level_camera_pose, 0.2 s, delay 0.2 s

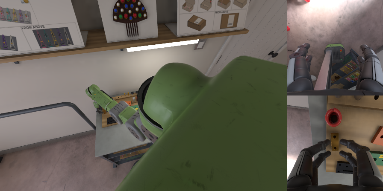R -345 799 471, 0 100 0, 93 0 37, 24, tips 18 -20 146, 18 20 146, -18 20 147, -18 -20 147. L -297 604 -562, 1 100 0, -82 0 58, 126, tips 18 74 147, 18 -74 147, -18 -74 147, -18 74 147. Base. Head -60 52. Camera 1662, 0 78 62, 100 0 0
R414700368500600500593500537024t500500500i500500500m500500500r500500500 L426651109501600500418500558126t500500500i500500500m500500500r500500500 B500500500 E500500

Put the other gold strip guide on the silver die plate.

R414703368500600500593500537024t500499501m500501500 E499500
